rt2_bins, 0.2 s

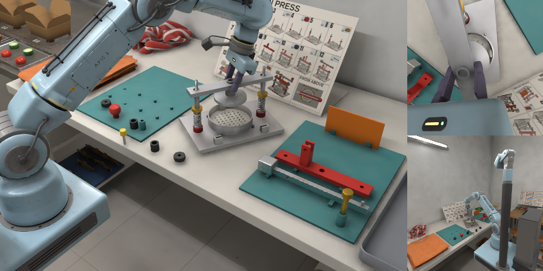R 612 -147 997, -30 17 -94, 50 86 0, 36. Base. Camera -251 -755 1580, 63 51 -59, 62 -78 -2

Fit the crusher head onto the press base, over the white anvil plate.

0 128 128 111 128 128 128 164 128 128 128
